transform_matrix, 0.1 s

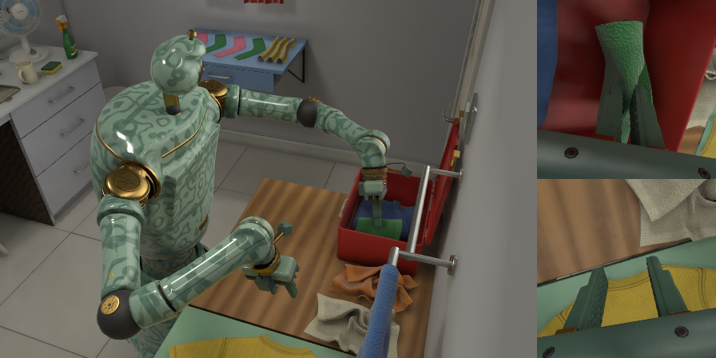R 511 -275 151, 21 25 -95, 98 -6 20, 39. L 674 61 108, 23 -44 -87, -1 -90 45, 9. Base. Camera 752 -948 1026, -29 74 -61, 94 34 -4
right matrix: 0.013 0.978 0.206 0.511 0.967 -0.065 0.247 -0.275 0.255 0.196 -0.947 0.151; gripper: 0.039
left matrix: 0.973 -0.013 0.230 0.674 0.091 -0.895 -0.437 0.061 0.212 0.446 -0.870 0.108; gripper: 0.009
base: 0.000 0.000 0.000

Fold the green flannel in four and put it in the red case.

left matrix: 0.973 -0.013 0.230 0.673 0.096 -0.883 -0.459 0.065 0.209 0.469 -0.858 0.096; gripper: 0.006
